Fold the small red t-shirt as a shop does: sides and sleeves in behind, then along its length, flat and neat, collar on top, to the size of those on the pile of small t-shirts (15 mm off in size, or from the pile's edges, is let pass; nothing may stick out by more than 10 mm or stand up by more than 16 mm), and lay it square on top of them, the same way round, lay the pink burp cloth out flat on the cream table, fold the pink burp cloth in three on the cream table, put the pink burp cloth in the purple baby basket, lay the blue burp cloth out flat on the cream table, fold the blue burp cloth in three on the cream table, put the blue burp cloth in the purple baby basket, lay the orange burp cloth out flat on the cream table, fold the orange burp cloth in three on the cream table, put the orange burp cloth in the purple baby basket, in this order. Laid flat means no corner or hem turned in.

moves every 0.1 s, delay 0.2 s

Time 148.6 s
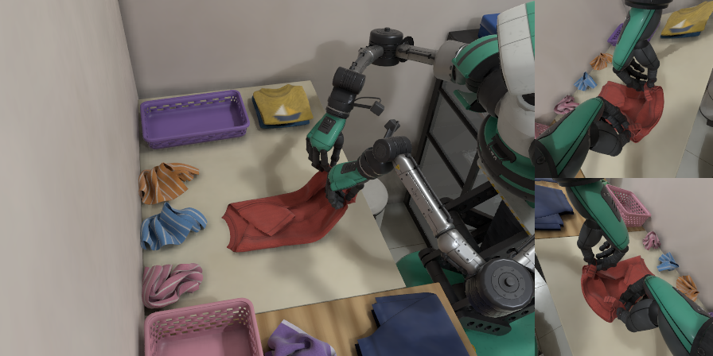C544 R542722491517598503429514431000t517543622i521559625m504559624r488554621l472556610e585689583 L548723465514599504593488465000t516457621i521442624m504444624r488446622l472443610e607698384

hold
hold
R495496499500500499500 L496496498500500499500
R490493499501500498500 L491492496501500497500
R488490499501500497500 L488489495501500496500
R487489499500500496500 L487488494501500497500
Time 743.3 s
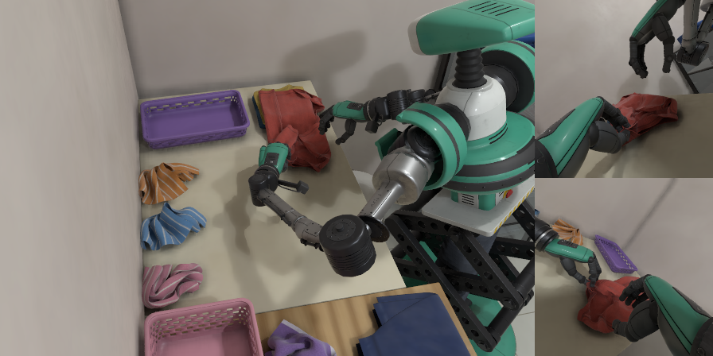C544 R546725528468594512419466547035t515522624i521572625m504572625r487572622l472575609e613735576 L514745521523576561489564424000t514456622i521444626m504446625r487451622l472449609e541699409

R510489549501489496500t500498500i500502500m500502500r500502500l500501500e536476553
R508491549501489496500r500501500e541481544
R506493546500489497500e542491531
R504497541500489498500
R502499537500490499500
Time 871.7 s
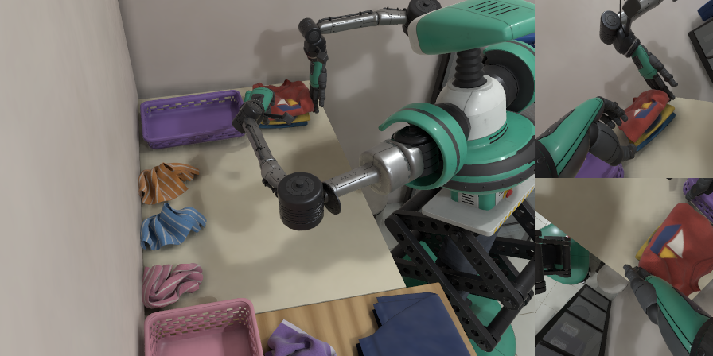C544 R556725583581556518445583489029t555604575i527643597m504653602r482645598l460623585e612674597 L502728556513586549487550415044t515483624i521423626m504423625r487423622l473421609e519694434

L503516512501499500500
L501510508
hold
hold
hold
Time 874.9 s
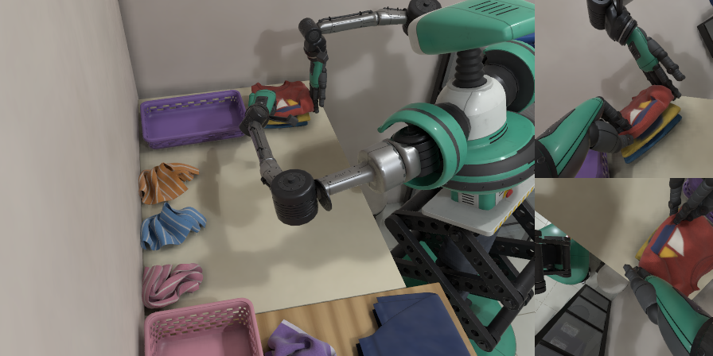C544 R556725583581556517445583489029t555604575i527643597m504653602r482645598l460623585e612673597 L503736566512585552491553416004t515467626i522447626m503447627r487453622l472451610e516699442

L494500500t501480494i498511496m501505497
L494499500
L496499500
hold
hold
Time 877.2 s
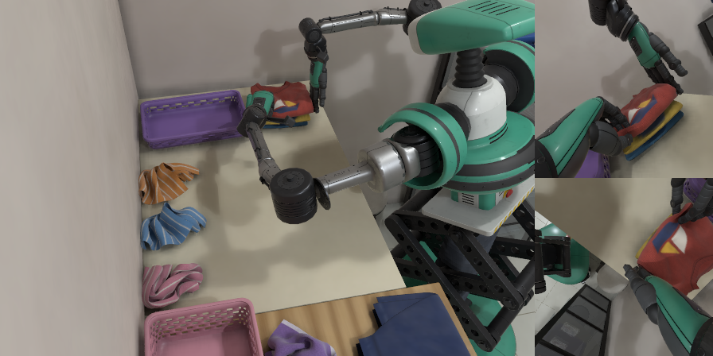C544 R557725583581556518445583489029t555604575i527643597m504653602r482645598l460623585e612673597 L502737566512585552490553416008t515465624i521441625m504442625r487442622l473440610e516699443

R512499506e510494507 L500487484t500509501i500492501m500493501r500491500l500492500
R506500509e506496504 L497481484i500494501
R501500514 L496477484i500498501
R499499521500501500500 L495475484499501500500t500501500
R498500526 L494475483498503501500
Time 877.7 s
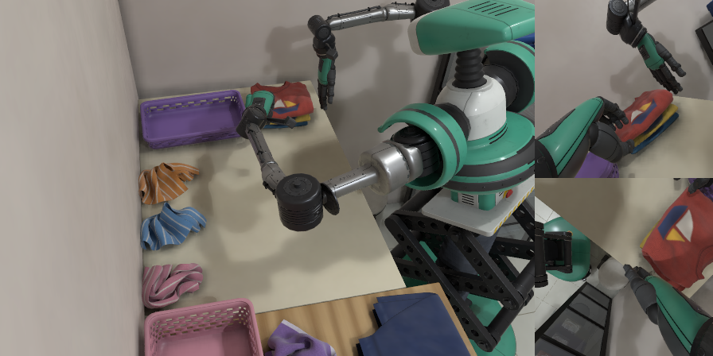C544 R563725587581556518445583488029t555604575i527643597m504653602r482645598l460623585e618672602 L501730558512585552491553416030t515475624i521431625m504431626r487430622l472429610e519696435

R497500529 L491477482496506502500
R495500530 L489480482494508503500
R495500530 L487482482493509504500
R495500528 L486484483493510504500
R497500517 L486486484494509504500
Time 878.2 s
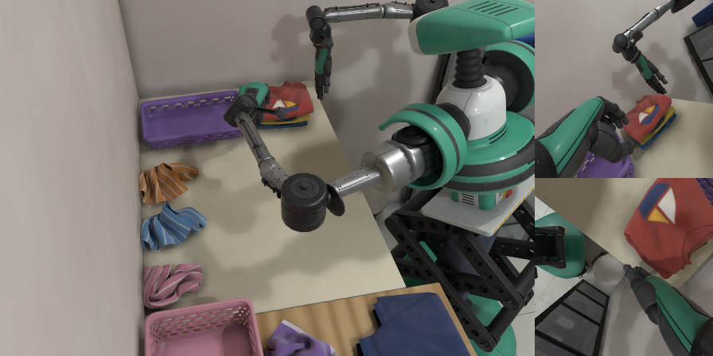C544 R561725602581556517445583489029t555604575i527643597m504653602r482645598l460623585e618673603 L497718548513588545481547414030t515476624i521431625m504431626r487430622l472429610e520692431

R499500506 L486488485495508503500
L486489485495507503500
L487491487495506503500
L492495492497504502500e497495506
hold
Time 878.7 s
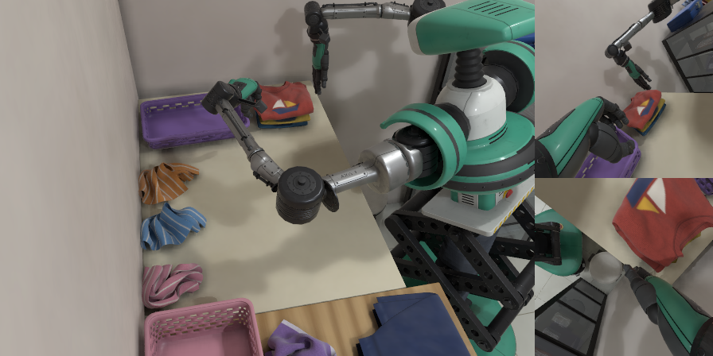C544 R559725608581556517445583489029t555604575i527643597m504653602r482645598l460623585e616675602 L490712539514593534466537414030t515476624i521431625m504431626r487430622l472429610e518691435

L500499500
hold
Lt501500500i500499500
Lt515495500i501490501m500495501
Lt540475492i502466498m500475504r500488502l499495500
Lt550456477i504442484m500443496r498460499l495482497
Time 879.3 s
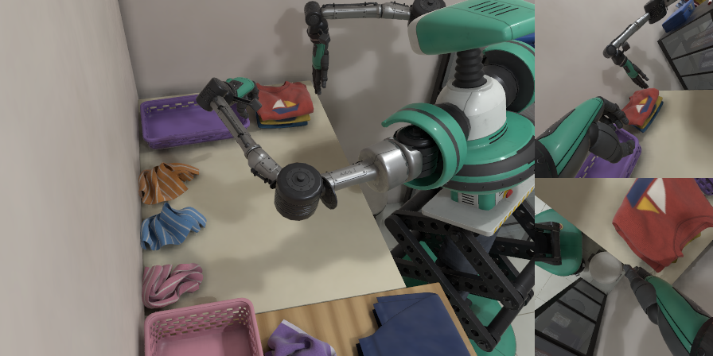C544 R559725608581556517445583489029t555604575i527643597m504653602r482645598l460623585e616675602 L488711538514594532463535414030t516476624i521430626m504430626r487430622l472429610e517690437

Lt535442462i504444475m500430480r496442488l490464489
Lt501441455i503465478r496447479l490461482
Lt489462470l494472483
Lt487482486i501492492m501490490r499488490l498486489
Lt494495496m501493493r500491491l499492493
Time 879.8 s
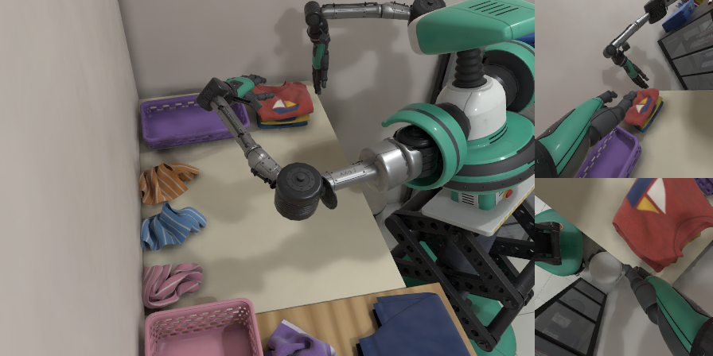C544 R559725608581556517445583489029t555604575i527643597m504653602r482645598l460623585e616675602 L488711538514594532463535414032t566406581i526363603m504355610r483367609l462389597e517690437

L500500500499500501500t497498500l499495495
R501500500500500501500 L496499501497502502500m500498498
R501500500499500502500 L493498502495505504500t499500502r500499499
R501500501499500503500 L491498503493506505500t499500500
R502501501500500503500 L490497503493506505500t501500500
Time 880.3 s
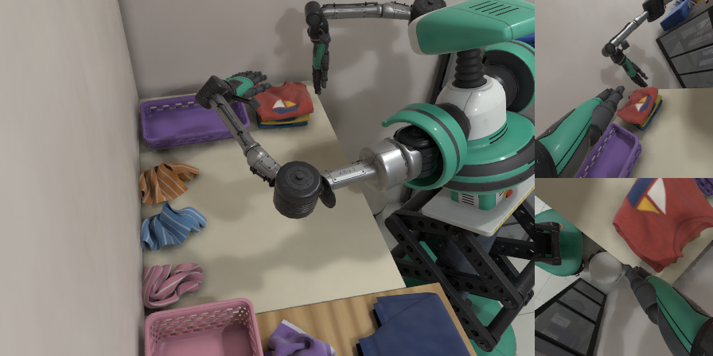C544 R560725608581557517444582489029t555604575i527643597m504653602r482645598l460623585e617675602 L487711538513595529461532414029t556396574i526357597m505347602r483355597l460377586e517690438

R502501500500500503500 L490497504493506506500t499500500
R501500500499500503500 L490497504492506506500t500499500
R501500501499500503500 L490498505492506506500
R502501501499500503500 L490497506492507506500
R502501500500500504500 L490497506491507507500t501500500
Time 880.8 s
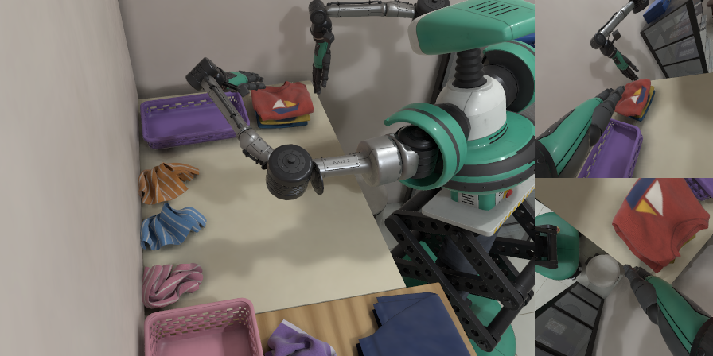C544 R560725608577561516440579488029t555604575i527643597m504653602r482645598l460623585e620674604 L481710539506599515449516416030t557396574i527357597m505347602r483355597l460377586e513688450

R502501500500500504500e507495504 L490497507491508507500
R502500500499500504500e507496504 L490497508491508507500
R502500501499500504500 L491497509490508508500t499500500
R502501501499500504500 L493498510489508509500
R502501501499501504500 L494497512490509508500t498499500
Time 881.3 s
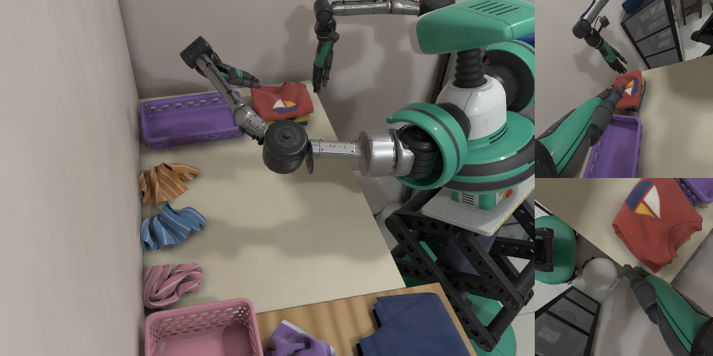C544 R561726608573567516435575486029t555604575i527643597m504653602r482645598l460623585e624673607 L475709542495600499436496423030t558397574i527357597m504347602r483355597l460377586e511683465

R502501501499501504500 L496496512490509509500
R502501500499500504500 L498496513490509510500t498499500
R502501500499500504500 L499496515491509511500
R502501500500500505500 L499496518493509512500t501501500
R503501501500500505500 L499496521494509512500t500501500
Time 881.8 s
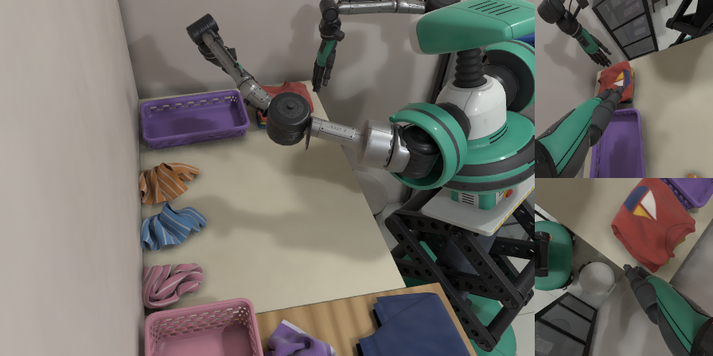C544 R561727608568572514430569485029t555604575i527643597m504653602r482645598l460623585e628674609 L472708548478596482427472438029t555396574i527357597m504347602r483355597l460377586e513677482

R503501501499500504500 L499495524494510512500
R502501501499500504500 L499496525494510512500
R502502501499500504500 L499496525494509512500t500499500
R502501500499500504500 L499495523495509512500t499499500
R502501500499500504500 L499495522495509511500t500499500
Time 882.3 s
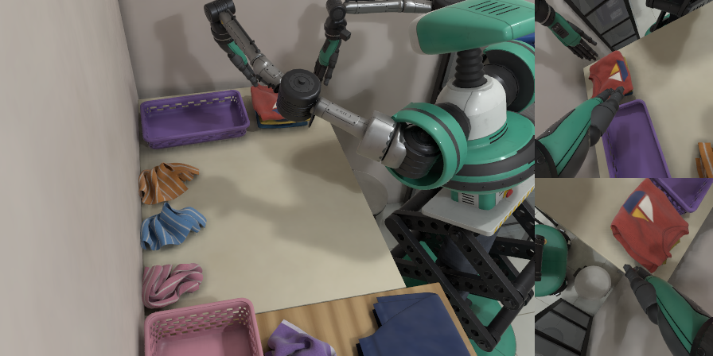C544 R562728609562578513424563484029t555604575i527643597m504653602r482645598l460623585e633674612 L470706560455586477426450455030t555397574i527357597m504347602r483355597l460377586e519672498

R502500500499500504500 L499496520495508511500
R502501501500500504500 L500497518495508511500
R502501501500500504500 L499498515495508510500t498500500
R501500500499500503500 L499498512495508509500t496499500
R502500500499500503500 L500499509496507509500
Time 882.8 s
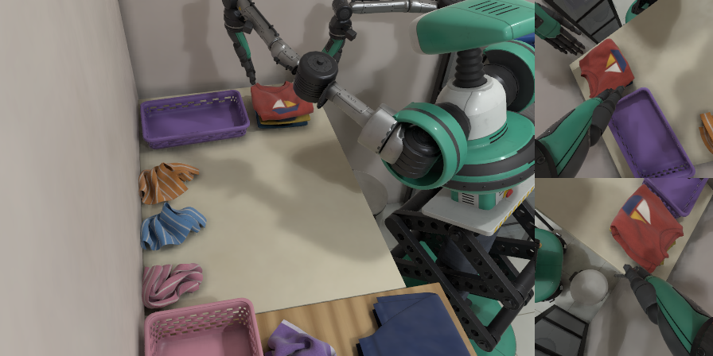C544 R563729609556582513420557483029t555604575i527643597m504653602r482645598l460623585e638675614 L469704570436573478432432472029t556396574i527357597m504347602r483355597l460377586e530670514

R501501500499500503500 L501500505496506508500t494498500
R501501500500500503500 L500504502497505506500t502500500
R502501500500501503500 L500508501498503504500t500500501
R502501501499501503500 L500518500t502501500e489505488
R501500500499500502500e505499501 L501525499t501501500e489506488
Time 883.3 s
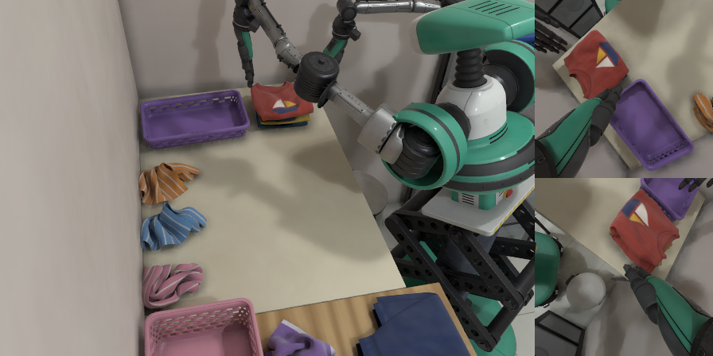C544 R563730609551585512417553483029t555604575i527643597m504653602r482645598l460623585e642676615 L468704574424562481440422485028t553395574i527357597m504347602r483355597l460377586e530670515

R501500500 L500519499e493507492
L500504500501501500500
Lt501500500
hold
hold
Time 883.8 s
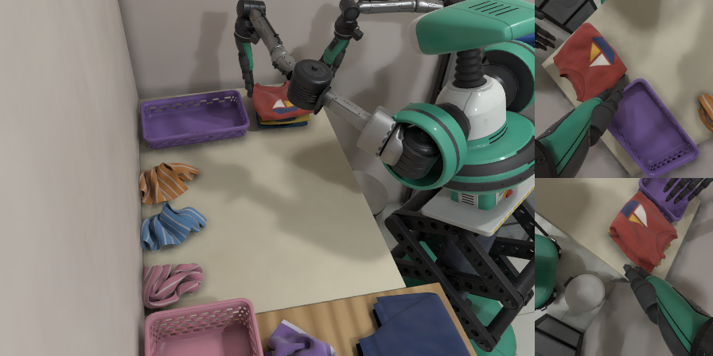C544 R564730609549586510415550482029t555604575i527643597m504653602r482645598l460623585e644676616 L468712574423561481441421486030t555396574i527357597m504347602r483355597l460377586e526673510

hold
R499501500 L501504499
R499503500 L501508499
R499505500 L500512499
R499505500 L500513499
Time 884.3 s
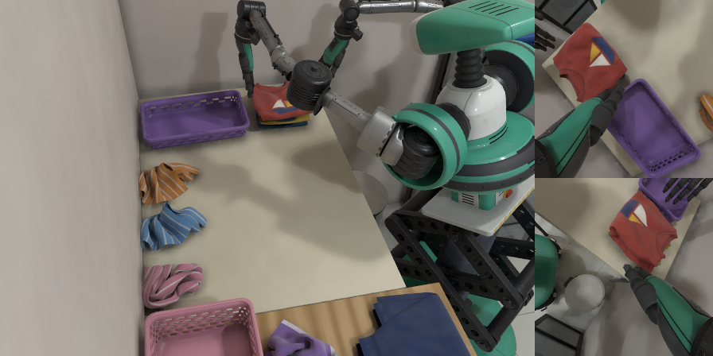C544 R563731609549586510415550482029t555604575i527643597m504653602r482645598l460623585e644676616 L468713574423561482441421486029t556396574i527357597m504347602r483355597l460377586e526673510

R499505501 L501514499
R499505501 L501514499
R499504500 L501512500
R499503500 L501510500
R497502499 L501506500
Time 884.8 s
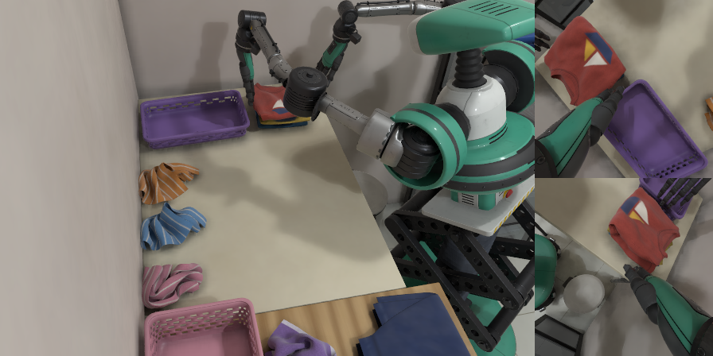C544 R563734610549586510415550482029t555604575i527643597m504653602r482645598l460623585e643677616 L468720574423561481441421486029t556396574i527357597m504347602r483355597l460377586e524676508

R496500498 L502502500
R494498498 L503499500
R494498498 L503499500
R494498498 L503499500
R494498498 L504500500
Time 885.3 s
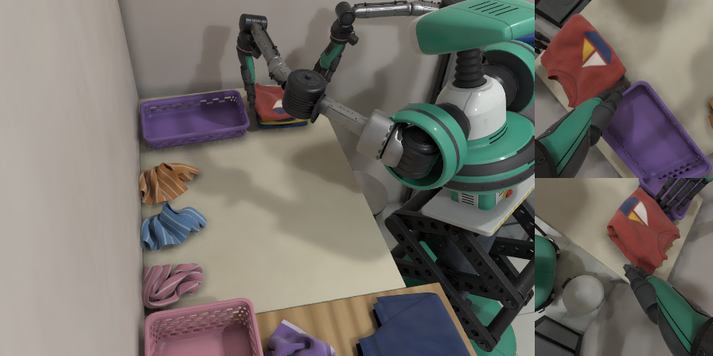C544 R560734609549586510415550482029t555604575i527643597m504653602r482645598l460623585e641678615 L469722574423561482441421486029t556396574i527357597m504347602r483355597l460377586e523678507

R494496498 L505500501
R494495498 L505500501
R494494498 L504500500
R494494498 L504500500
R493495498500500501500 L504499501
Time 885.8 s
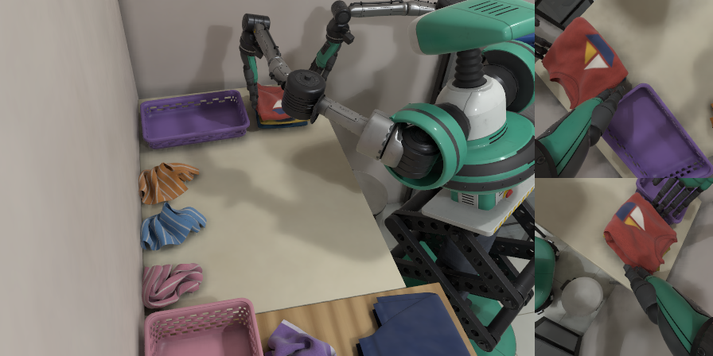C544 R557733608549586510415550483029t555604575i527643597m504653602r482645598l460623585e638677614 L471722574423561482441421486029t556396574i527357597m504347602r483355597l460377586e523678507

R493496498m500501499 L504499501
R493497498m500501498 L504500500
R494498498 L504500500
R495499498 L503500500
R495499498 L503500500
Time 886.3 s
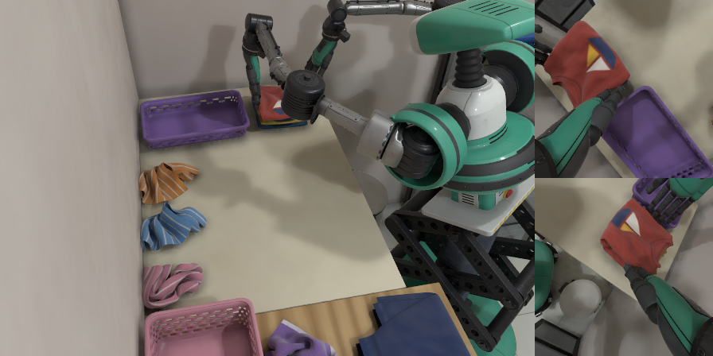C544 R554730607549587510415550483029t555604575i527643597m504653602r482645598l460623585e634677613 L473722575423561482441421486029t556396574i527357597m504347602r483355597l460377586e522678506

hold
R499500499
Lm500499498
hold
hold
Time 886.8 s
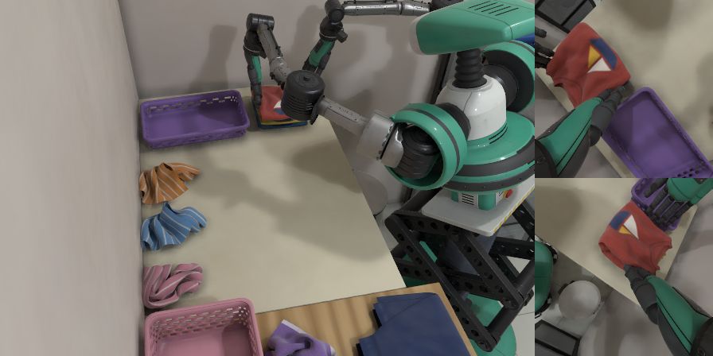C544 R552730607549587511415550483029t555604575i527643597m504653601r482645598l460623585e632677612 L474722575423561482441421485029t556396574i526357597m504347603r483355597l460377586e522678506

Lm500498498
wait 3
R501496500 L492497499m500499499
R503492501 L485493497
R505491501 L487485496m500500501
R506494501m500500501e505494501 L494477497500500500500m500501501
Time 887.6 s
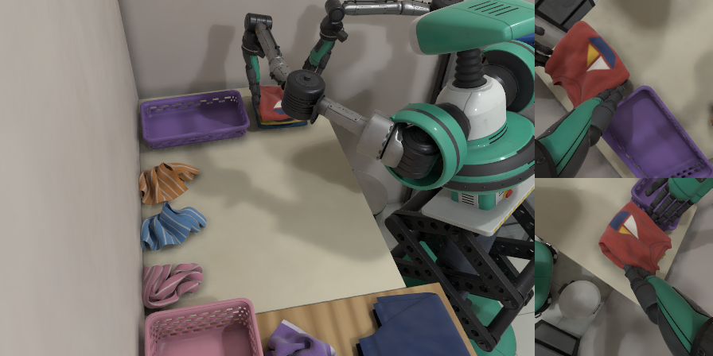C544 R552729607549587511415550483029t555604575i527643597m504653601r482645598l460623585e633677612 L472722574423561481440421486030t556396574i527357597m504346601r483355597l460377586e522678506

R509496501 L498471497
R512496502 L499469496
R514496502 L499476495501499499500
R514497503 L500485494501497497500
R513497502 L501493491503495494500e498493494
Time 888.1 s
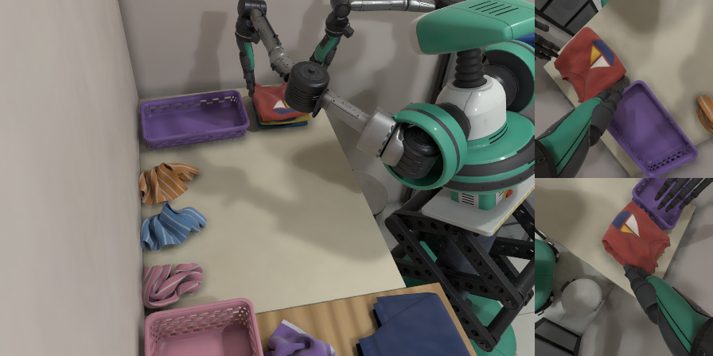C544 R557727608549587511415550483029t555604575i527643597m504653602r482645598l460623585e637675613 L469709572424562482440421485029t556396574i527357597m504347602r483355597l460377586e524673508

R512495501 L502497488504493492500
R510493499 L501498483505491490500
R508493498 L502500480506491489500
R507493498 L503500476506491488500
R506493498 L504499473506490488500
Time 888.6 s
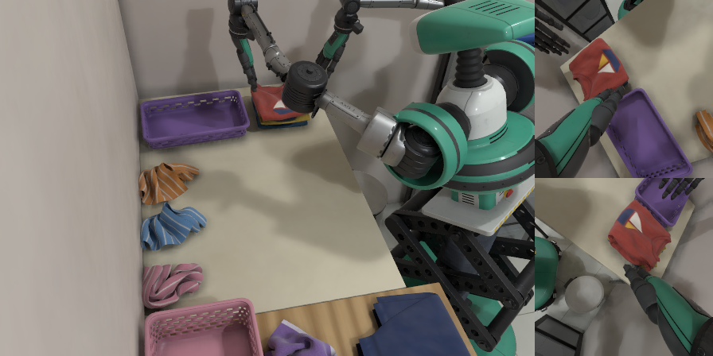C544 R563725608548587510415550482029t555604575i527643597m504653602r482645598l460623585e643674615 L470707566435573478432432473029t556396574i527357597m504347602r483355597l460377586e523670504

R504495498 L504499470506490488500
L505499469506490487500
L505501468506490487500
L505501469506490487500
L504501471506490487500
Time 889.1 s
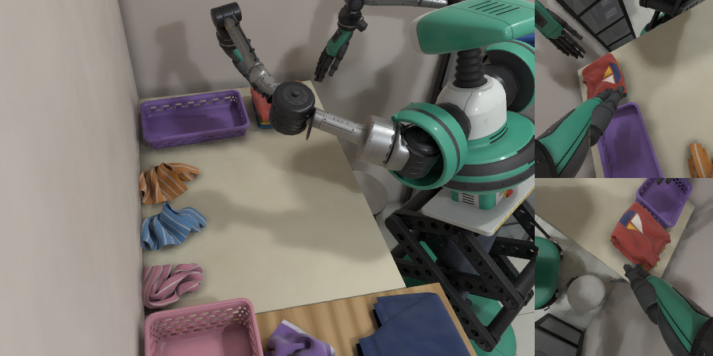C544 R565722608549587510415550483029t555604575i527643597m504653602r482645598l460623585e645673616 L474707551457587478426452453029t556396574i527357597m504347602r483355597l460377586e515673487

L504501474506490487500
L504501478507490488500
L504502481508490489500e499507469
L505505483509491491500
L506507484510492492500
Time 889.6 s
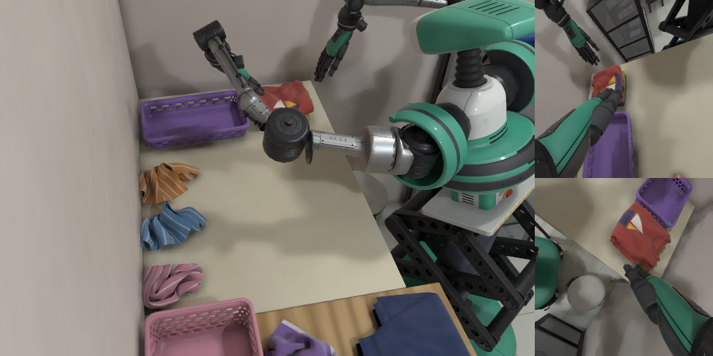C544 R565722608549587510415550483029t555604575i527643597m504653602r482645598l460623585e645673616 L477708538481597484428475435029t556396574i527357597m504347602r483355597l460377586e511679469

L507509486510492492500
L508509487509492492500
L509511488509493492500
L510511489509493492500
L510512491508493493500
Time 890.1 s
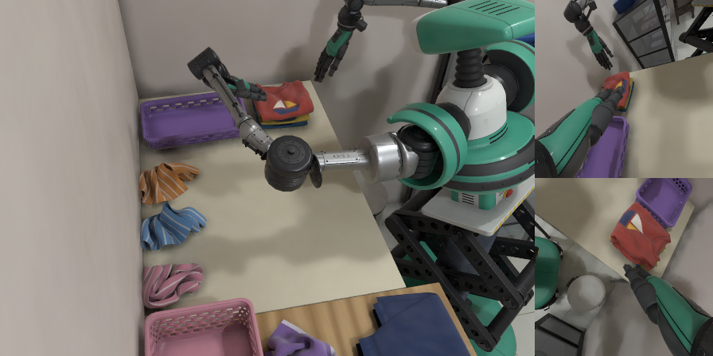C544 R565722608549587510415550483029t555604575i527643597m504653602r482645598l460623585e645673616 L481713531496600499437497422029t556396574i527357597m504347602r483355597l460377586e512684452

L510512492508494493500
L509513492508494494500
L509512493507494494500
L509512494507495494500
L508511495507495494500
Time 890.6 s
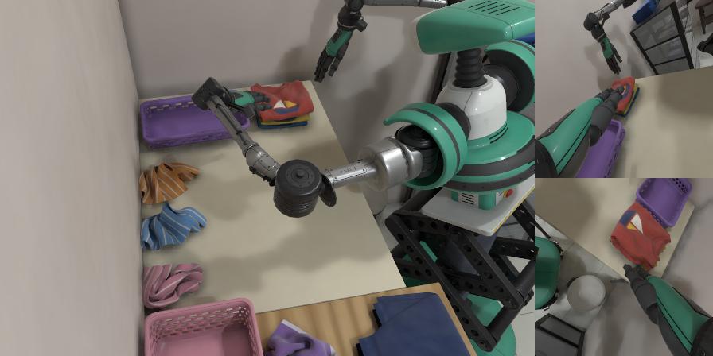C544 R565722608549587510415550483029t555604575i527643597m504653602r482645598l460623585e645673616 L487719527507599515448516416029t556396574i527357597m504347602r483355597l460377586e517688438

L505507496
hold
hold
hold
L505502507502497499500
L510503513503494499500
